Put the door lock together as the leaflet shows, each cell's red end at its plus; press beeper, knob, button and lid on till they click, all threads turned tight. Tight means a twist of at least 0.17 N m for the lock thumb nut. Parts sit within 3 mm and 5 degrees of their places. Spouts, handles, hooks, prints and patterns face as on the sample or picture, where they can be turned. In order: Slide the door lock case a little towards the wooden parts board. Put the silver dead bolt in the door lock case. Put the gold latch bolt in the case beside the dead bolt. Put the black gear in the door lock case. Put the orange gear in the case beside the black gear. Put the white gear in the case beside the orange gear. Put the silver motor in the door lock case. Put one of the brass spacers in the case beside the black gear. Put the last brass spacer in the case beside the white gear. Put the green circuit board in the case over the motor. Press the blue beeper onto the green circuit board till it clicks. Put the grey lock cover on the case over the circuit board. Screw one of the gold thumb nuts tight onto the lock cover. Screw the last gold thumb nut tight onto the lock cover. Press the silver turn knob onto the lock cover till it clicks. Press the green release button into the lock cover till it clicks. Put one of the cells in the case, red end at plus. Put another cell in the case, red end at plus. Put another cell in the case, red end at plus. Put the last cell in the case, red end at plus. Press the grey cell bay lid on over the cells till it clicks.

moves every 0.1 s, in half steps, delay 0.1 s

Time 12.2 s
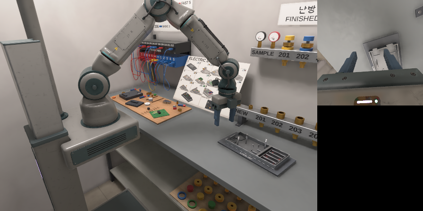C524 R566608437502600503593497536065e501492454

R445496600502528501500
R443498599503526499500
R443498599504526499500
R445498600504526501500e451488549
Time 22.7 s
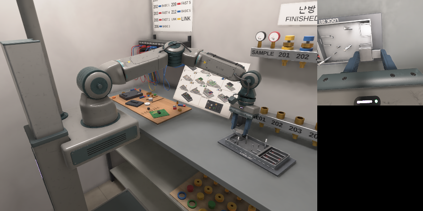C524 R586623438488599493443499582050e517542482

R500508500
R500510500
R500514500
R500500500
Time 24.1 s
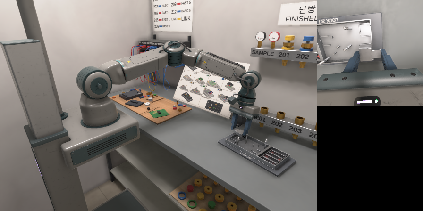C524 R586623438489599493443499582050e517542482

hold
R498500499
R498502499
R500506500
R500510500
R500512500
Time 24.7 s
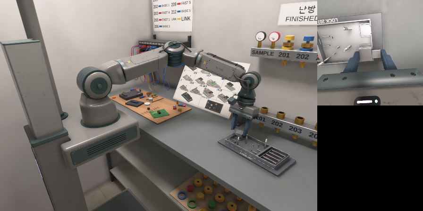C524 R586623438489599493443499582050e517542482

R500518500
R500500500
hold
hold
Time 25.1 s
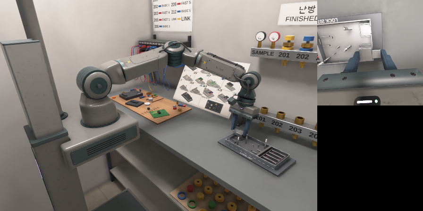C524 R586623438489599493443499582050e517542482

hold
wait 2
R500496500
R500494500
R498494499
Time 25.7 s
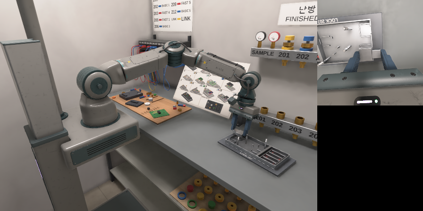C524 R586623438489599493443499582050e517542482

hold
hold
R500498500497500501500
hold
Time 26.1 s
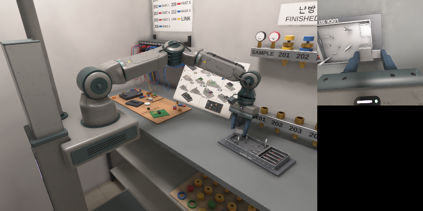C524 R585623438489599493443499582050e517541482

hold
hold
R499502497
R499504497
R501506498
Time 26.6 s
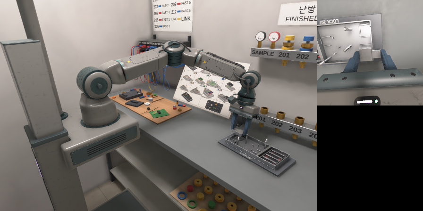C524 R585623438488599492443500582050e517542482

R500508500
R500512500
R499512502
R500510500
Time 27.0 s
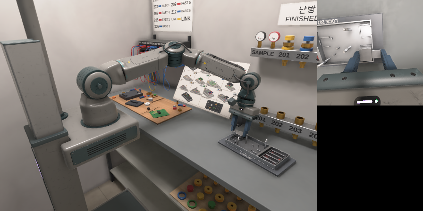C524 R585625438488599492443500582050e518543482

R498510499
R498508499
R500504500
hold
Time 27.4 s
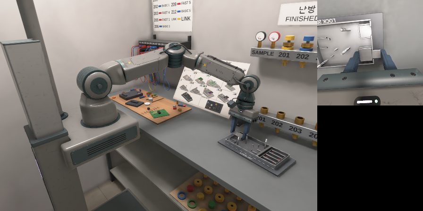C524 R585627438488599492443500582050e518544482

hold
R500500500500500500510
hold
hold
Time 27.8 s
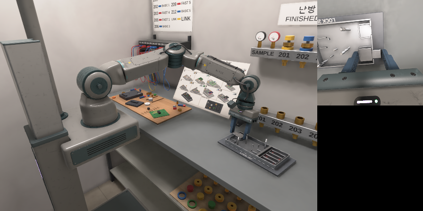C524 R585627438488599492443500582060e518544482

hold
R498496499
R494478505500496500500
R489460515502490501500
R465454543507472498500e461452542
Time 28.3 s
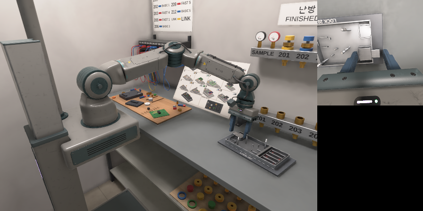C524 R585624439488599492441500581060e517543482

R442460570511454497500e438438564
R428470588512442495500e424430568
R425478590512440495500e420434561
R427484590512440495500e418438552
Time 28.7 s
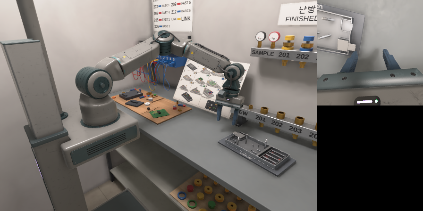C524 R571616456494600497415497552060e502527497

R427488590511442493500e419440543
R427490590511442493500e417442537
R428492588509440492500
R428494588507440492500
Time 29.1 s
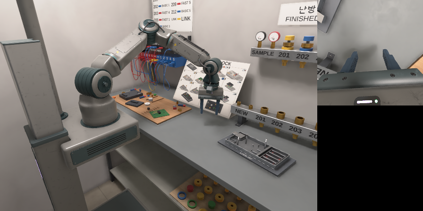C524 R556614475500600503401500511060e485515505

R427494590507440490500
R427494590506440489500e419454512
R428494588506442487500e419460510
R429496591504442487500
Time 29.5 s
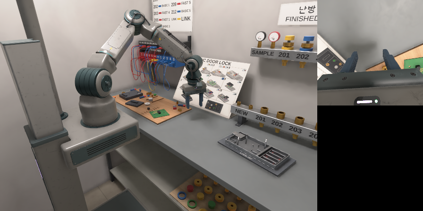C524 R542613492506600508404508473060e471506507

R429498591504442487500
R430498589502440486500
R430500589501440484500e430474495
R429500591501442484500e432480497
